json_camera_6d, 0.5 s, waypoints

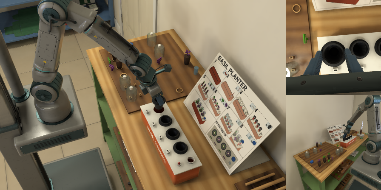R 65 12 1378, 33 55 77, 36 68 -64, 47. Base. Camera 1174, -1 -69 -73
{"arm": {"position": [0.065, 0.012, 1.378], "rotation": [0.874, -0.486, -0.024, 0.359, 0.677, -0.643], "gripper": 0.047}, "base": [0.000, 0.000, 0.000]}

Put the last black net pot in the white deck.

{"arm": {"position": [0.066, 0.022, 1.388], "rotation": [0.874, -0.485, -0.024, 0.358, 0.676, -0.644], "gripper": 0.042}, "base": [0.000, 0.000, 0.001]}
